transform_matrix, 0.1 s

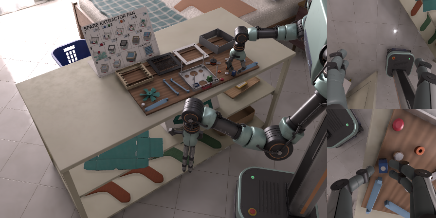R 353 -410 51, 0 0 -100, 90 -45 0, 27, tips 0 -23 145, 12 22 146, -12 22 146. L 512 317 193, 0 0 -100, 0 -100 0, 126, tips 0 75 145, 12 -74 147, -12 -74 147. Base. Camera 442 1077 1214, 15 -68 -71, -98 -20 -2
right matrix: 0.446 0.895 0.001 0.353 0.895 -0.446 0.000 -0.410 0.000 0.001 -1.000 0.051; gripper: 0.027; thumb: 0.000 -0.023 0.145; index: 0.012 0.022 0.146; middle: -0.012 0.022 0.146
left matrix: 1.000 0.000 -0.002 0.512 0.000 -1.000 0.000 0.317 -0.002 0.000 -1.000 0.193; gripper: 0.126; thumb: 0.000 0.075 0.145; index: 0.012 -0.074 0.147; middle: -0.012 -0.074 0.147
base: 0.000 0.000 0.000

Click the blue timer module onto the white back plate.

right matrix: 0.446 0.895 0.002 0.354 0.895 -0.446 -0.001 -0.411 0.000 0.002 -1.000 0.042
left matrix: 1.000 0.000 -0.002 0.512 0.000 -1.000 -0.001 0.318 -0.002 0.001 -1.000 0.193
